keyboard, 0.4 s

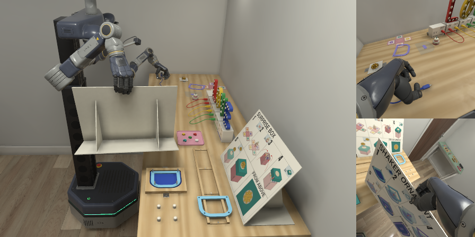R -196 444 1049, -6 99 9, 51 10 -85, 0, tips 18 46 123, 20 59 125, 3 53 124, -12 47 119, -28 54 110. L -87 745 1987, 3 88 -48, -100 0 -5, 9, tips 17 -29 106, 18 -64 108, 7 -43 74, -10 -40 66, -21 -39 59. Base. Camera 1667, 2 47 88, 100 -4 0

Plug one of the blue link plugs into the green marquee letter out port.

L> s1 B -7 21 0.0
